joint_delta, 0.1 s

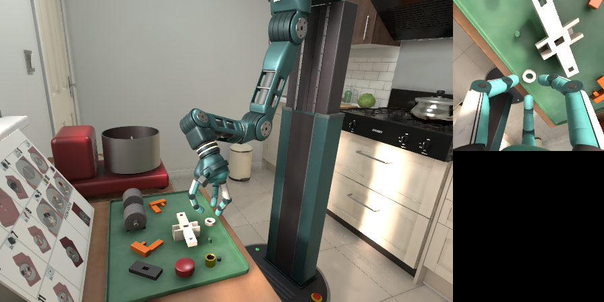R joints -6 15 91 42 -106 96, 446 111 57, 0 0 -100, 21 -98 0, 39, tips 0 -28 152, 24 14 152, -24 14 152. Torso joints 704. Base. Camera 824 664 445, -58 -75 -31, -80 60 4

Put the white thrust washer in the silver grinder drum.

R502500499500501498499t500500500i500500500m500500500 B500500500
